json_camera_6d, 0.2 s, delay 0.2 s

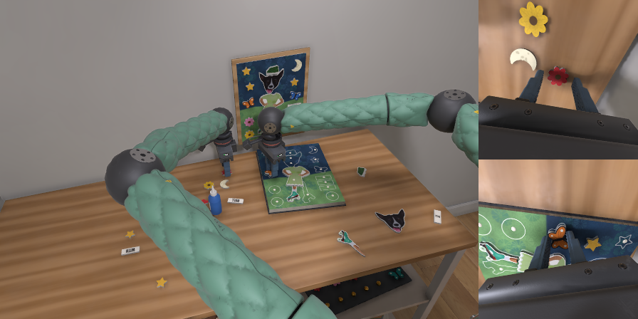R 116 38 1210, 7 77 63, -43 -55 72, 29. L -49 32 1257, 7 78 63, -22 -60 77, 51. Base. Camera 835, -7 -78 -63
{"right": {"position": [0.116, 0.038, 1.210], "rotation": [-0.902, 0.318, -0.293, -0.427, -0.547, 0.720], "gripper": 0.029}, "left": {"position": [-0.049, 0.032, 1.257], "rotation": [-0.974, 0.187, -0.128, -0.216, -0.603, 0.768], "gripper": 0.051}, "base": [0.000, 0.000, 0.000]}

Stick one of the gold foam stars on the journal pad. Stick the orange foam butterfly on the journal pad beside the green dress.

{"right": {"position": [0.115, 0.044, 1.215], "rotation": [-0.902, 0.318, -0.294, -0.427, -0.547, 0.720], "gripper": 0.024}, "left": {"position": [-0.048, 0.040, 1.263], "rotation": [-0.975, 0.185, -0.124, -0.212, -0.604, 0.768], "gripper": 0.051}, "base": [0.000, 0.000, 0.000]}
